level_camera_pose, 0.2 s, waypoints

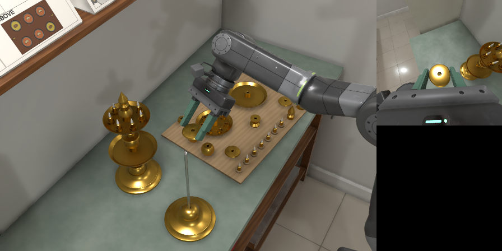R -18 735 706, -51 77 -39, -61 0 80, 53. Base. Camera 1912, -3 72 70, 100 4 0
R495684426449577461439500580053 B500500500

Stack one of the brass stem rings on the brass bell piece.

R491684421449577461439501579043
